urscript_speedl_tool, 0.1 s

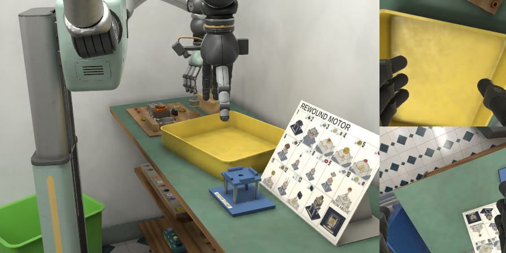R 55 300 1026, 0 100 0, -6 0 100, 126, tips 0 -75 145, 23 74 147, 0 74 147, -23 74 147. L 32 498 1931, 0 100 -1, 77 1 64, 85, tips 0 53 145, 23 -50 147, 0 -50 147, -23 -50 147. Base. Camera 1528, -1 32 95, 100 3 0

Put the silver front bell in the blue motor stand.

speedl(in_tool([0.000, 0.000, 0.000, 0.00, 0.00, 0.00]), a=5) # right
rq_move(0) # right
set_thumb([0.000, 0.000, 0.000]) # right
set_index([0.000, 0.000, 0.000]) # right
set_middle([0.000, 0.000, 0.000]) # right
set_ring([0.000, 0.000, 0.000]) # right
speedl(in_tool([0.189, 0.045, 0.133, 0.02, 0.00, -1.30]), a=5) # left
rq_move(82) # left
set_thumb([0.000, 0.000, 0.000]) # left
set_index([0.000, 0.000, 0.000]) # left
set_middle([0.000, 0.000, 0.000]) # left
set_ring([0.000, 0.000, 0.000]) # left
set_base([0.000, 0.000, 0.00])
